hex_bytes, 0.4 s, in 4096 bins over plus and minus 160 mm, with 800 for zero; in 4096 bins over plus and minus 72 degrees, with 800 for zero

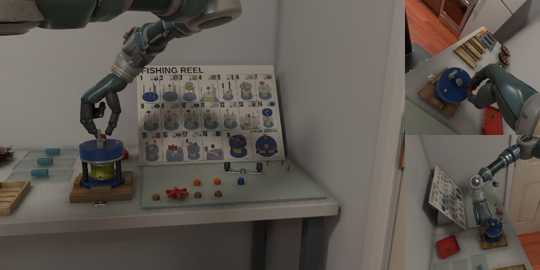R -237 228 885, 1 100 -1, -95 1 -30, 10, tips 12 32 122, 21 57 126, 6 57 125, -10 40 66, -21 40 59. Base. Camera 361, 0 26 97, 100 -1 0

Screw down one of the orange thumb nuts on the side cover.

80580A8007FA807BA3FFF82986F83D7F580E7F57DD7C37F8800800800800800800800800800
